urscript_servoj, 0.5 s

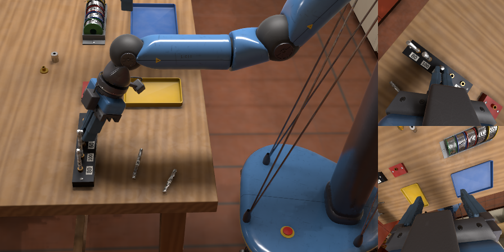R joints -22 44 64 0 -108 22, 630 4 192, 0 0 -100, 0 -100 0, 94. L joints 11 27 65 -11 -66 27, 669 373 50, 39 26 -89, 58 -81 2, 8. Torso joints 771. Camera 420 1193 925, 2 -71 -71, -99 -8 6
servoj([-0.3801, 0.7720, 1.1161, -0.0001, -1.8885, 0.3806]) # right
rq_move(0) # right
servoj([0.1970, 0.4634, 1.1312, -0.1938, -1.1521, 0.4679]) # left
rq_move(234) # left
set_torso([0.771])

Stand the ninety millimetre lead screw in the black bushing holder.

servoj([-0.3803, 0.7721, 1.1170, -0.0001, -1.8893, 0.3806]) # right
servoj([0.1986, 0.4644, 1.1211, -0.1892, -1.1503, 0.4664]) # left
rq_move(167) # left
